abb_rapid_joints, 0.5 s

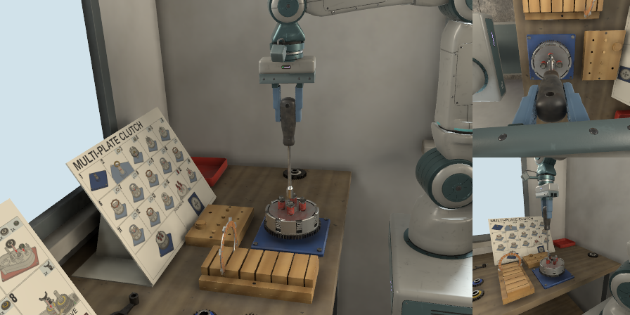R joints -13 -6 2 102 0 84 -79, 398 91 1123, 0 0 -100, 100 7 0, 31. Torso joints 413. Base. Camera 230 1056 1402, 27 -90 -35, -96 -26 -6
MoveAbsJ [-12.7,-6.0,2.2,102.0,0.1,84.1,-78.8], vmax, fine, tool0;
g_MoveTo 31.4;
Set_torso [413.0];
Set_base [0.0,0.0,0.0];

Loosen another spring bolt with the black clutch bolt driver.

MoveAbsJ [-8.6,-5.8,5.8,101.7,0.7,84.4,-12.9], vmax, fine, tool0;
g_MoveTo 0.0;
Set_base [-0.1,0.0,0.0];
